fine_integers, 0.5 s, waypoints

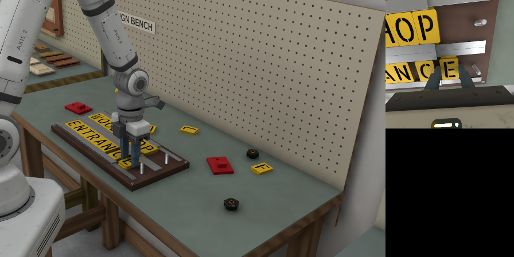R 327 -238 37, -2 2 -100, -67 -74 0, 37. Base. Camera -721 -470 651, 90 6 -43, 9 -99 6
32700,-23784,3741,-29204,11318,325,3680,0,0,0

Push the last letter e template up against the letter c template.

32686,-23755,3713,-29321,11363,-127,5180,-57,6,-7
